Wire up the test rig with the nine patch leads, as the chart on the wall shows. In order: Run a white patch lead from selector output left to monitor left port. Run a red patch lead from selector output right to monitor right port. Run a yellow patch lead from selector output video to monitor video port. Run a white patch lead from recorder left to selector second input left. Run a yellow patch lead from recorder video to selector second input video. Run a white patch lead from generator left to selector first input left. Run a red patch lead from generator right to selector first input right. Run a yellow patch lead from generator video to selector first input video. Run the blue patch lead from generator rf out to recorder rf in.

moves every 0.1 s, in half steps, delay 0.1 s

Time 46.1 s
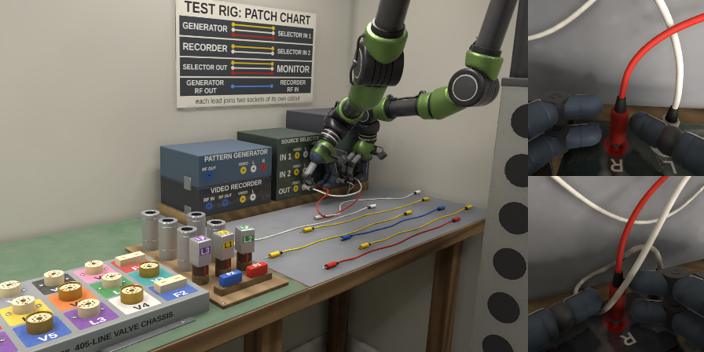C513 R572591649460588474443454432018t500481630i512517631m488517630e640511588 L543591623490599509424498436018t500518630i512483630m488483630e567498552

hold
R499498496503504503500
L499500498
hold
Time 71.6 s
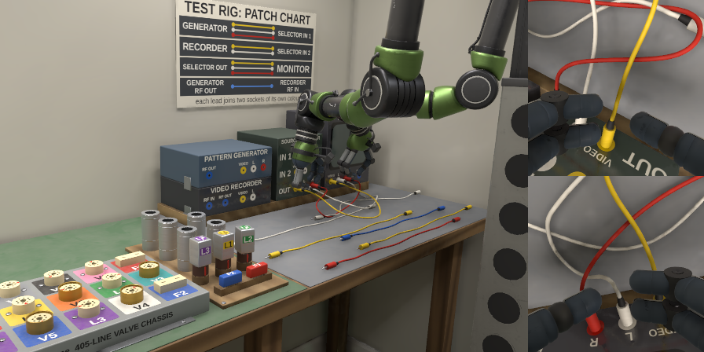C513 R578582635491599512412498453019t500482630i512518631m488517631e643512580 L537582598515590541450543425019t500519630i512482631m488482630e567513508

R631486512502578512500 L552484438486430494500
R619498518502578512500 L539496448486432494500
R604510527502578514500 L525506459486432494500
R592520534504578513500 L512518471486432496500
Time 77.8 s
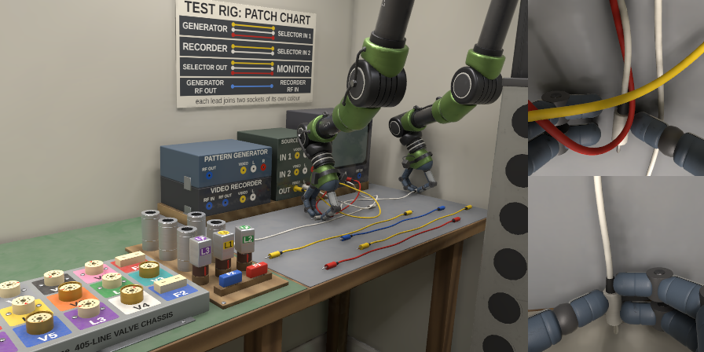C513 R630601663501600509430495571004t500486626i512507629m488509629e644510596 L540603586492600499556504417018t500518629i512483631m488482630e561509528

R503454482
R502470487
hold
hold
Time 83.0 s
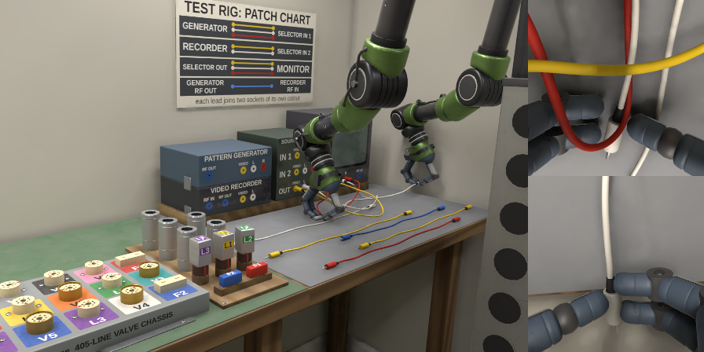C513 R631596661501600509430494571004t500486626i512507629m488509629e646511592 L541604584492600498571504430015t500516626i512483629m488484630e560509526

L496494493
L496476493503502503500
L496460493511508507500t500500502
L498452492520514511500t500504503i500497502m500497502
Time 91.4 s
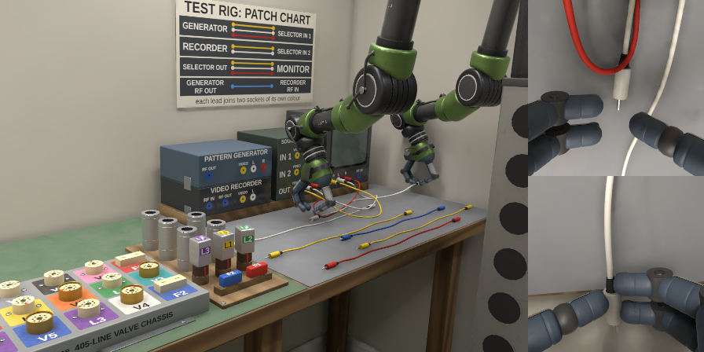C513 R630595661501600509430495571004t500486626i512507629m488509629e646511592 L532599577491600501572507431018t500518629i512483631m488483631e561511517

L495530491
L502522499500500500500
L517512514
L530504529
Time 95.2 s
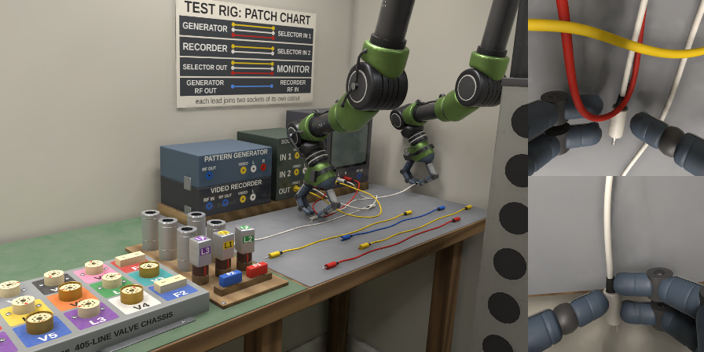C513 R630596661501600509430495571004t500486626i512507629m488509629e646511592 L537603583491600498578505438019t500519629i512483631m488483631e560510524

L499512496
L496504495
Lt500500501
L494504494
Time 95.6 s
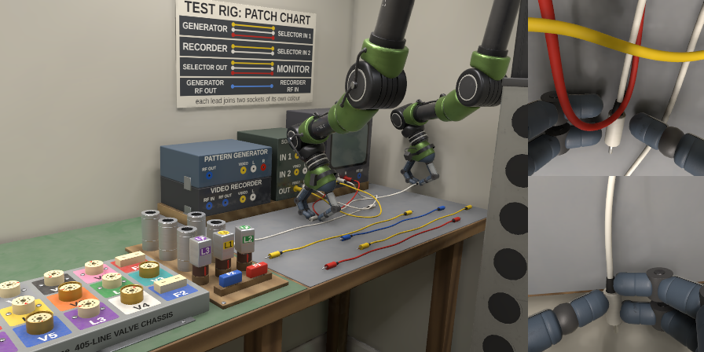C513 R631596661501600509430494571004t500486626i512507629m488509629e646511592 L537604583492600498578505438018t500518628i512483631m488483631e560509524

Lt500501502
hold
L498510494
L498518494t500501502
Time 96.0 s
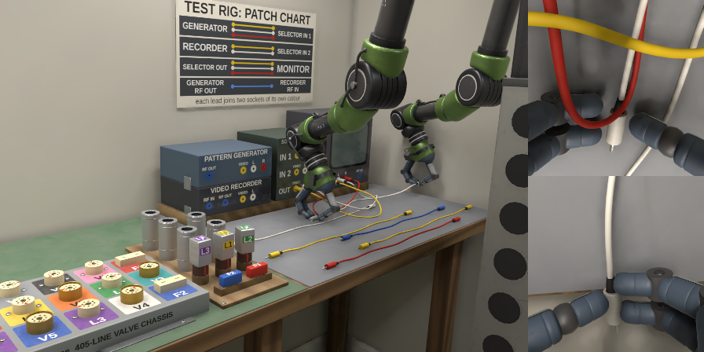C513 R631596661501600509430494571004t500486626i512507629m488509629e646511592 L537604583492600498578505438018t500518628i512483631m488483631e559509524

hold
Lt500502504
Lt500503504
Lt500503505
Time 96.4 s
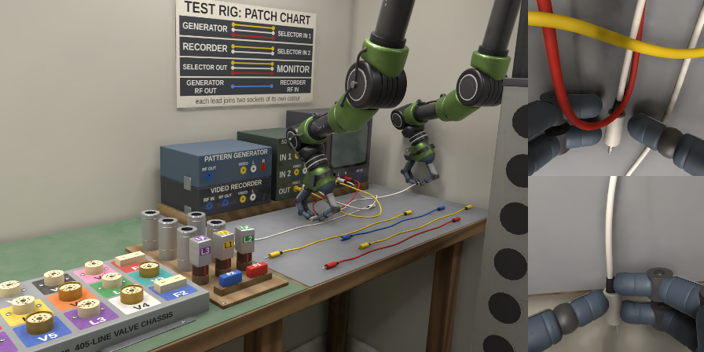C513 R631596661501600509430494571004t500486626i512507629m488509629e646511592 L537604583492600498578505438017t500517627i512482630m488483631e559509524

Lt500504505i500501500
hold
Lt500504506
Lt500505506
L496506495
L496486495t500506506
L496464495511504507500t500506506
L500446494521508513500
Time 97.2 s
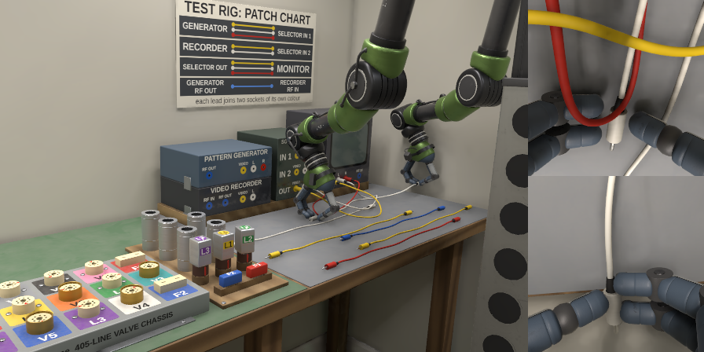C513 R630596661501600508430495571004t500486626i512507629m488509629e646511592 L537602583492600499578506437020t500521633i512483630m488483631e560510522

L503442495526510515500t500500499
L505460494520508511500t500497496
L503480497510504505500
hold
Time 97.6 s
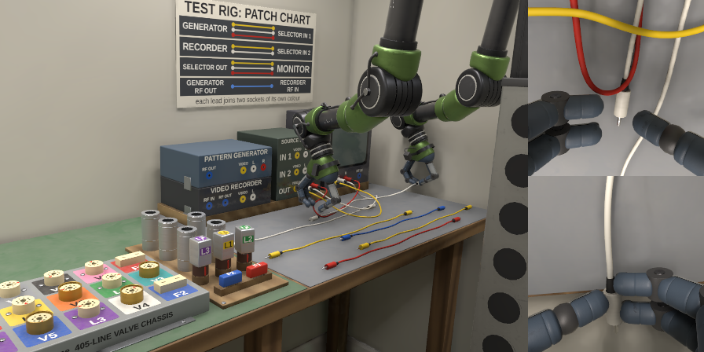C513 R631595661501600509430494571004t500486626i512507629m488509629e646511592 L537595582485598511574518435019t500519631i512483630m488483631e565512512

L498500501t500499499
hold
hold
hold
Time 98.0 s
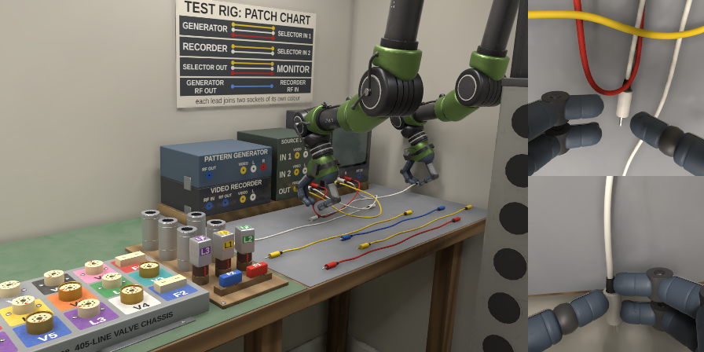C513 R630596661501600508430495571004t500486626i512507629m488509629e646511592 L537595583485598511574518435018t500519630i512483630m488483631e565512512

L488516481486502494500
L476534470473502487500
L475544472474502489500
L485542484
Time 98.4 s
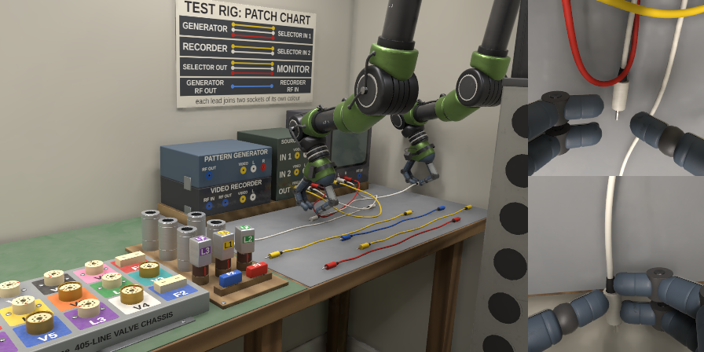C513 R631595661501600509430494571004t500486626i512507629m488509629e646511592 L534599579490599501574508433018t500519630i512483630m488483631e562511518

L496532493
L501522498
L510512505500500500500
L517504516
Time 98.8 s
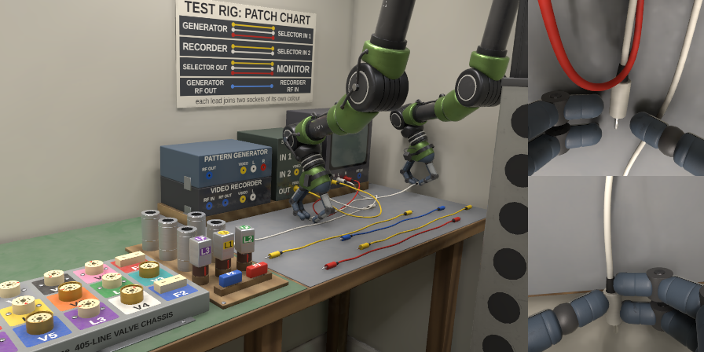C513 R630595661501600509430495571004t500486626i512507629m488509629e646511592 L534603578491600498574505433017t500518629i512483630m488483631e560510521

L524502524
L525502528
L519502521
L512502511502500499500t500502502
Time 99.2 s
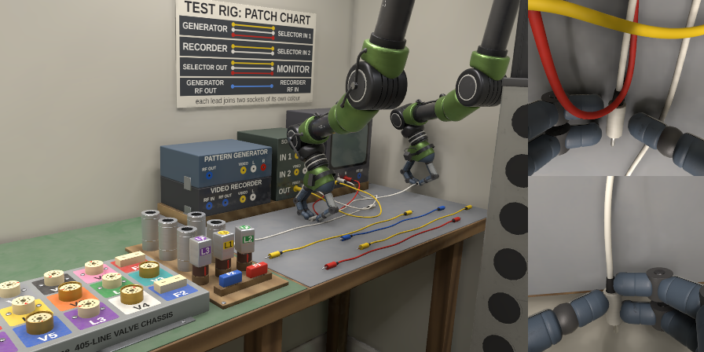C513 R630596661501600509430495571004t500486626i512507629m488509629e646511592 L537604582491600497574505433017t500517628i512483630m488483631e560509524

L505508503
L504516499
L502516499t500503502
Lt500504503
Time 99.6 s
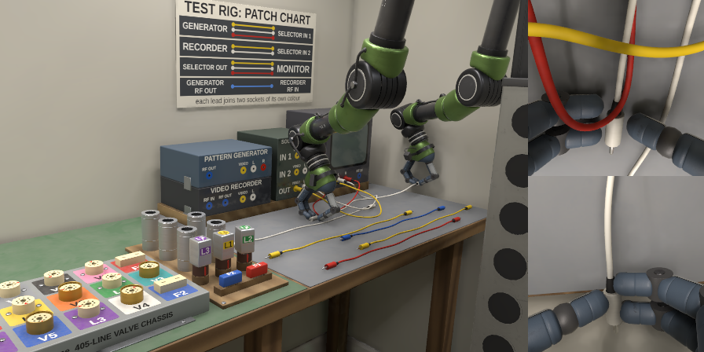C513 R631595661501600509430494571004t500486626i512507629m488509629e646511592 L538604583491600498574505433016t500516627i512483630m488483631e560509525

Lt500505504
Lt500505505i500500501
Lt500505506
Lt500506506i500499501
Lt500506506
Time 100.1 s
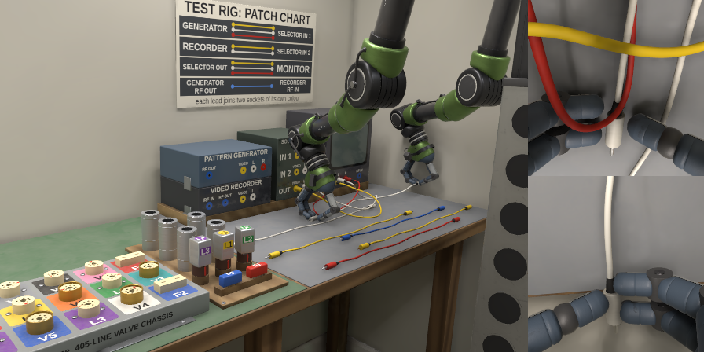C513 R631595661501600509430494571004t500486626i512507629m488509629e645511592 L537604583492600498574505433016t500516627i512483630m488483631e559509525

Lt500507506i500499501
L502504499t500507507
L502484499t500508507
L502464499510498505500t500508507
L503444497522498512500
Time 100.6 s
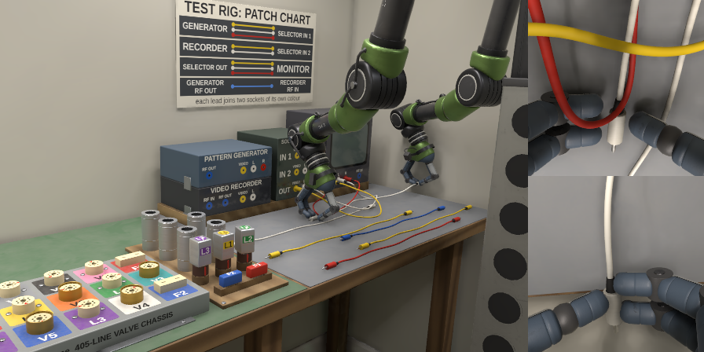C513 R630596661501600508430495571004t500486626i512507629m488509629e646511592 L537602583491600499574506433022t500522633i512483631m488483631e560510523

L503442495527498513500t500500499
L502458493520500511500t500496496
Lt500495495
hold
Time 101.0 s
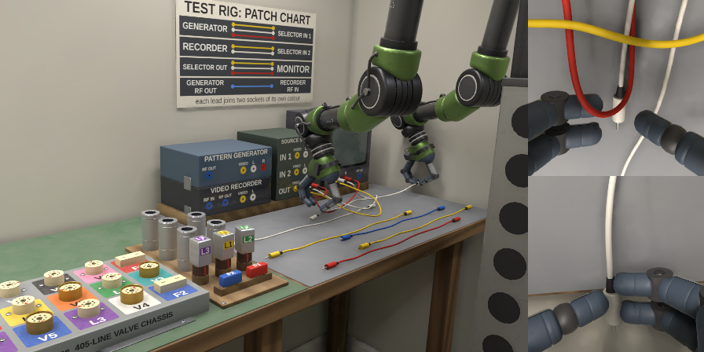C513 R631595661501600509430494571004t500486626i512507629m488509629e646511592 L538594583485598511573518435020t500520631i512482631m488483631e565512512

hold
L500500500
hold
hold
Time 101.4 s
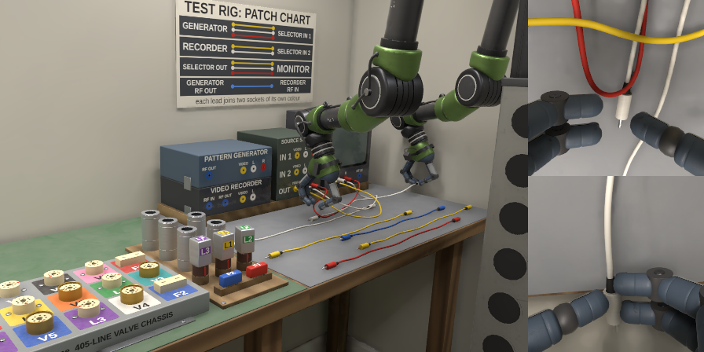C513 R630596661501600508430495571004t500486626i512507629m488509629e646511592 L537594583485598511573518435019t500519629i512482631m488483631e565512512

L495508489493502496500
L486518483485504492500
L481526479480504489500
L478528477480504489500
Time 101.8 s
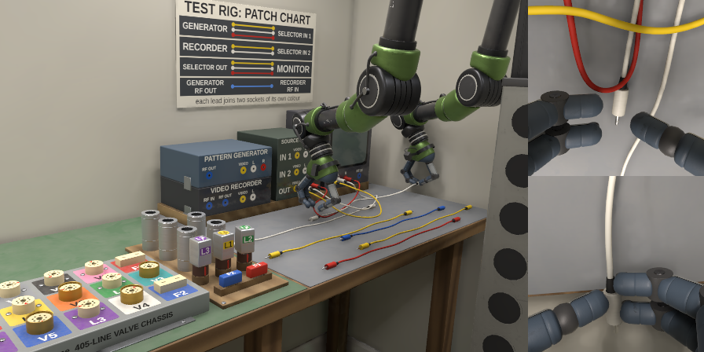C513 R631595661501600509430495571004t500486626i512507629m488509629e646511592 L536597581489599505573512432019t500519629i512482631m488483631e563512516

L486532481486504494500
L493534490
L498530494
L501522498
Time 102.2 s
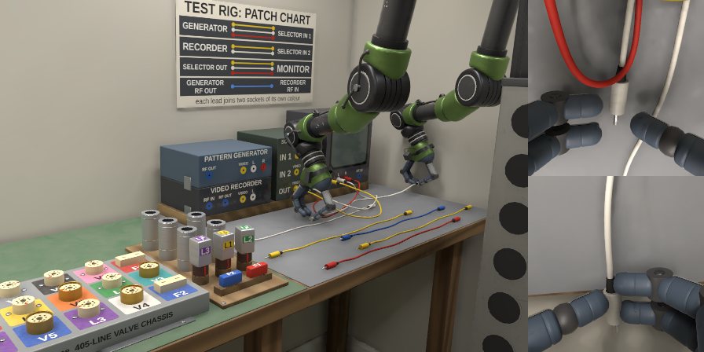C513 R630596661501600509430495571004t500486626i512507629m488509629e646511592 L534602579491600499572505431019t500519629i512482631m488483631e560510521

L508512506
L515504514
L522502523t500500501
L524502522
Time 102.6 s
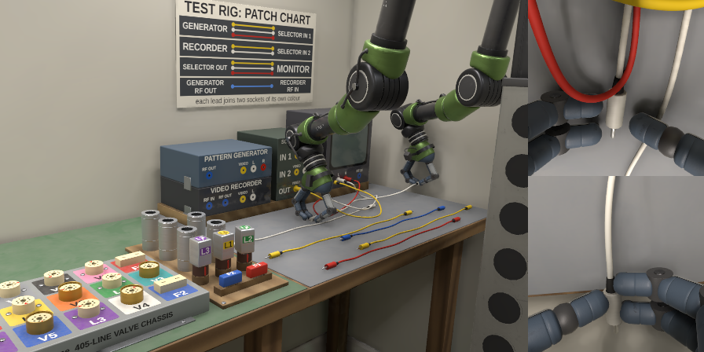C513 R630595661501600509430495571004t500486626i512507629m488509629e646511592 L536604581491600498572505431018t500518628i512482631m488483631e560510523

L518502518
Lt500502502
L505510503
L502516499
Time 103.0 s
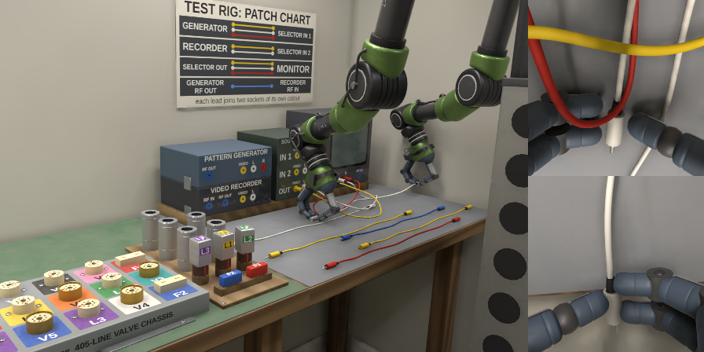C513 R630596661501600509430495571004t500486626i512507629m488509629e646511592 L538604583491600498572505431017t500517628i512482631m488483631e560510524

L502516499t500503503
Li500501500
Lt500504504
Lt500505505
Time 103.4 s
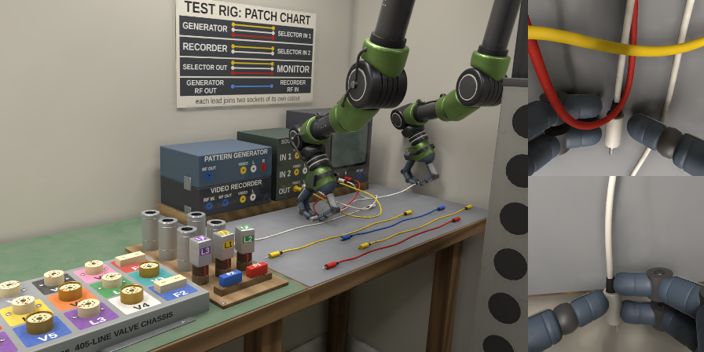C513 R631595661501600509430494571004t500486626i512507629m488509629e645511592 L538604583492600499572505431017t500516627i512482630m488483631e560509525

hold
Lt500505506
Lt500499503i500505500m500505500
Lt500498502
Lt500498502i500505500m500505500
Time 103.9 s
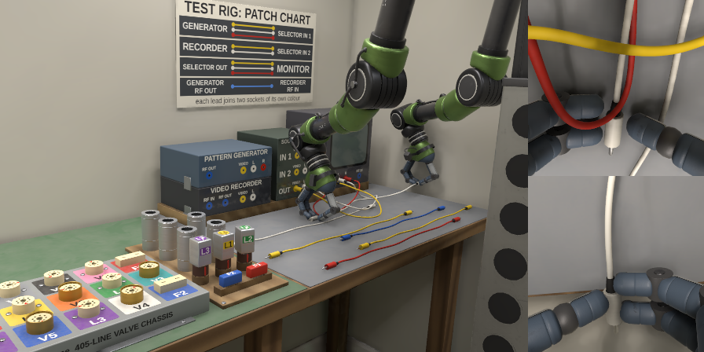C513 R631595661501600509430494571004t500486626i512507629m488509629e645511592 L538604582492600498572504430012t500515627i512485630m488486631e560509525

L501514502t500498502i500505500m500505500
Lm500499500
Lt500503503i500504501m500499500
Li500504501
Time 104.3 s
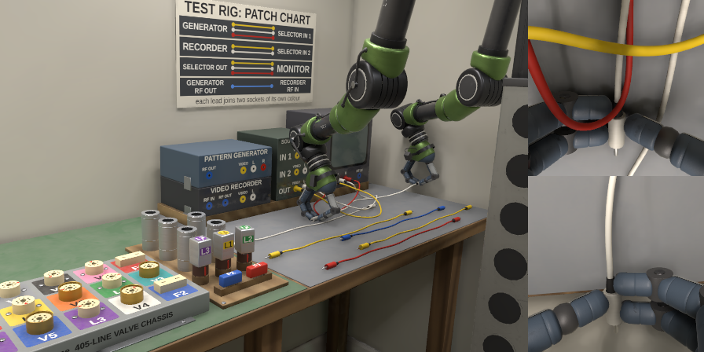C513 R631595661501600509430494571004t500486626i512507629m488509629e646511592 L538604582492600498572505430009t500514627i512489630m488487631e560509525

Li500504501
Lt500503503i500504501
Li500504501
Li500505501
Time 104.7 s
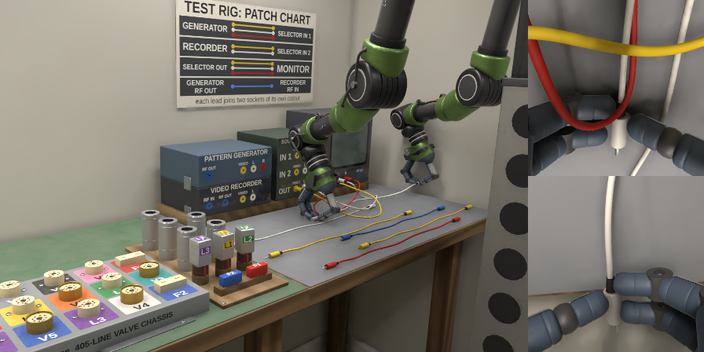C513 R631595661501600509430494571004t500486626i512507629m488509629e645511592 L538604583492600498572505431010t500516627i512491630m488487631e560509525

Lt500498500i500502499m500504498
Lt500493497i500505496m500507496
Lt500489494i500508494m500510494
Lt500490496i500508496m500508496
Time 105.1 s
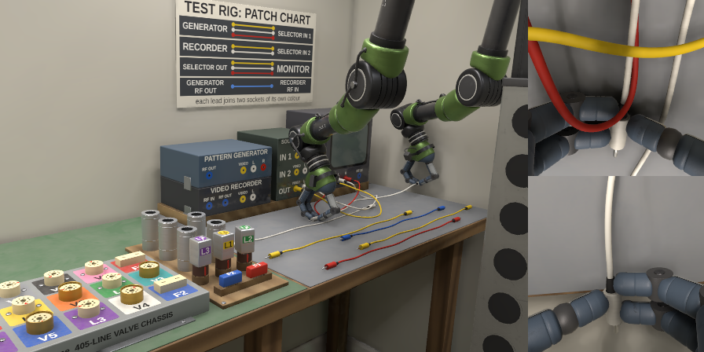C513 R631595661501600509430494571004t500486626i512507629m488509629e646511592 L538605583492600499572505431005t500514625i512494628m488491629e560509525

Li500507497
R499498496 L499502496
R494498494 L498492492
R485498484 L488486483
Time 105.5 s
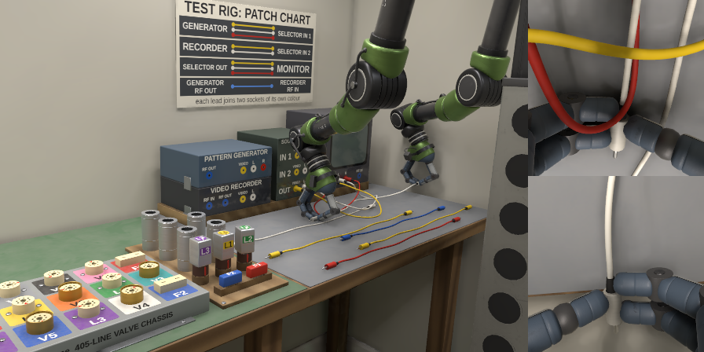C513 R630595661501600509430495571004t500486626i512507629m488509629e646511592 L538604583491600499572505431004t500514625i512493628m488491629e560510524

R475500472 L477482474
R465498461 L465482462t500491496i500509496m500508496
R456498453 L459478454
R453498450 L459472450507500504500
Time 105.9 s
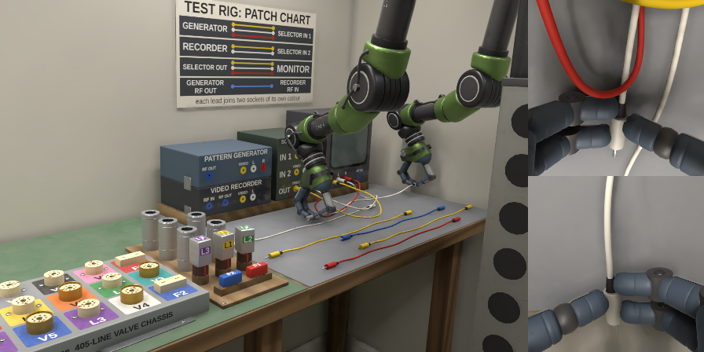C513 R625595656501600509430495571004t500486626i512507629m488509629e646512588 L533601578491600499572505431004t500513626i512493630m488490630e561511519

R451500450 L468460445518500511500
R461500462 L479460452524500516500
R478500475 L490472467
L497486484
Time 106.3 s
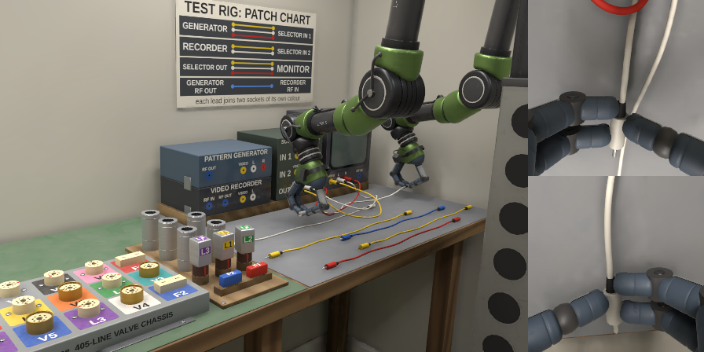C513 R618595649501600509430495571004t500486626i512507629m488509629e646512585 L528596570485599509571517432004t500513626i512493630m488490630e567513506

L499496496503500503500
hold
hold
hold
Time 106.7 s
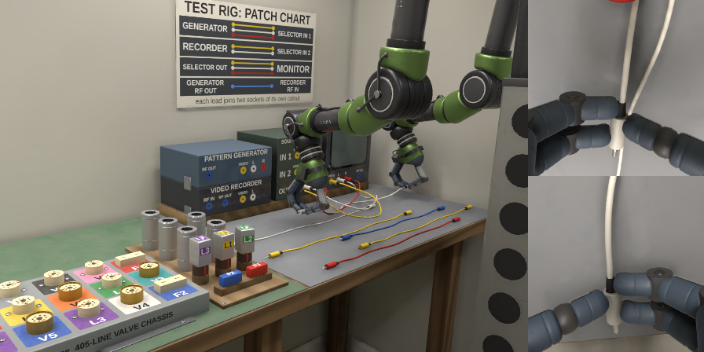C513 R618596649501600509430495571004t500486626i512507629m488509629e646512585 L528595570484598510571519432004t500513626i512493630m488490630e567513505

R520492483499474498500 L503492497502510501500
R539486469499448498500 L505486496504522501500
R551480455499428496500 L510482497507530502500
R553478448499422496500 L511482496509534503500
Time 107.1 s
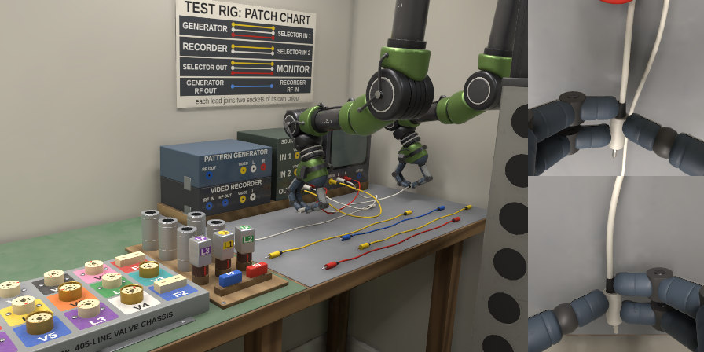C513 R622594645500600508416495554004t500486626i512507629m488509629e650513578 L528594570485598514564520426004t500513626i512493630m488490630e568513503

R548478444499422496500 L512482498509534503500
R540478440498422494500 L510480499507536502500
R523472430498420494500 L502480493504544501500
R503464420499422496500 L492478488504552501500
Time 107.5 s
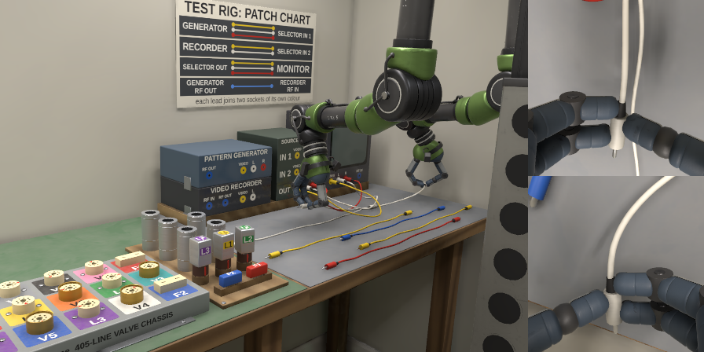C513 R629590635499600507401498511004t500486626i512507630m488509629e659512564 L530590570487597521547525415004t500513626i512493630m488490630e570513500

R467456406499428496500 L481478481502560499500
R437450396501438498500 L476476478501566498500
R410448392508448506500 L476478476501568498500
R396448392515458516500 L479480479504568499500
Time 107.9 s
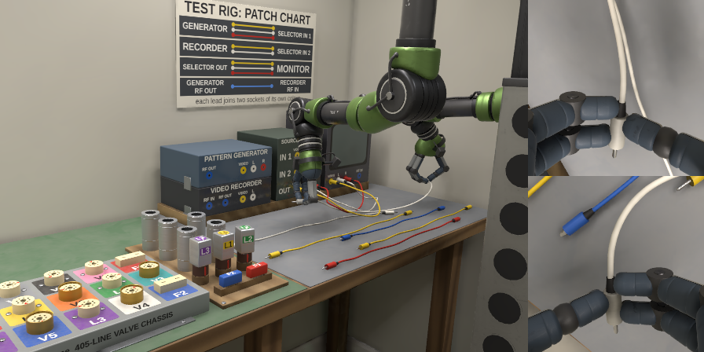C513 R621582619498600507404500473004t500486626i512507630m488509629e672509559 L527587567497597526514526404004t500513626i512493630m488490630e572513498

R387450397518464526500 L480482481504568501500
R380452403515466529500 L479484486506568500500
R371458420508466527500 L474488489506568500500
R358466441503466518500 L470494497508566500500
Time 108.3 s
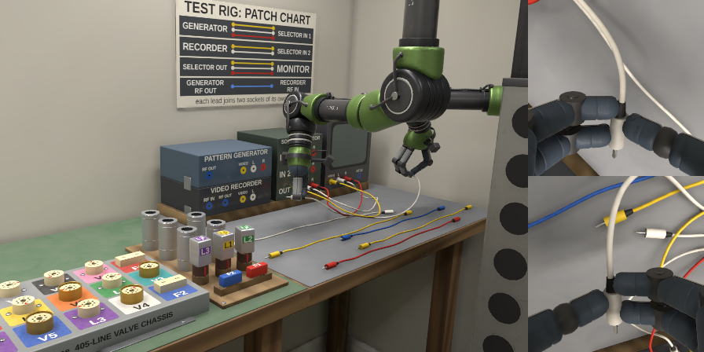C513 R601574604482597515412491453004t500486626i512507629m488509629e679509569 L523584564508596528477529407004t500513626i512493630m488490630e573513496

R349482479500470506500 L461502508506562500500
R343498513499472496500 L455510516506558500500
R342510536496476487500 L453516523504550501500
R343514542494478481500 L454518527504544501500
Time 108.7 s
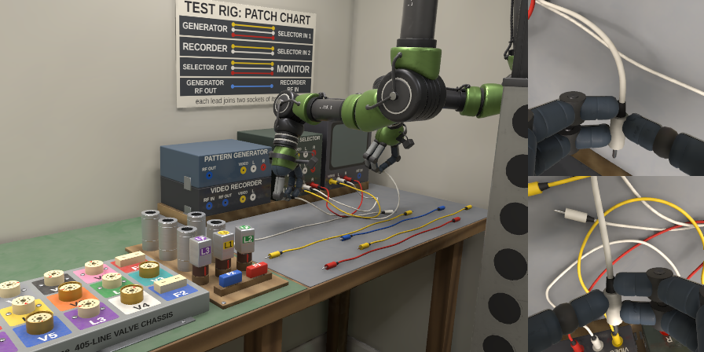C513 R576573603480597511421491439004t500486626i512507629m488509629e658513574 L517585567518595527447533422004t500513626i512493630m488490630e571513500

R356514534493482477500 L458518527504536501500
R369512523492486475500 L462516526504528501500
R392512516493490477500 L468514526504518501500
R412512512494494481500 L471514528502512501500
